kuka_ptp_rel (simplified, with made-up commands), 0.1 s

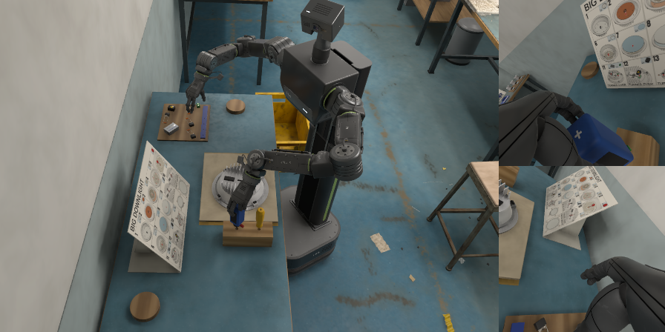R joints -13 64 14 126 67 -67 2, 420 -331 189, 0 0 -100, 91 42 0, 81, tips 13 -10 103, 20 89 104, 5 89 105, -8 34 55, -18 33 50. L joints 104 53 -119 112 51 -68 93, 546 252 196, 0 1 -100, -93 -37 0, 58, tips 13 -4 104, 20 -74 105, 5 -75 105, -8 -34 55, -18 -33 50. Torso joints 788. Base. Camera 1035 1028 1410, -38 -56 -74, -86 51 5

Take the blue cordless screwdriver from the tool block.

L: GRIP(57.9)
